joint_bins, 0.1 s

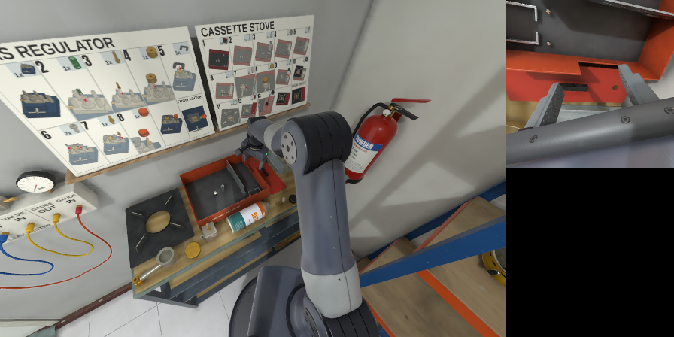R joints -30 45 68 2 57 51, 551 295 925, 13 11 -99, 35 93 15, 75. Torso joints 473. Base. Camera 18 172 1497, 65 15 -75, 23 -97 0

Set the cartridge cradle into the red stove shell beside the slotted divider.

130 130 126 128 130 140 174 128 128 128 128
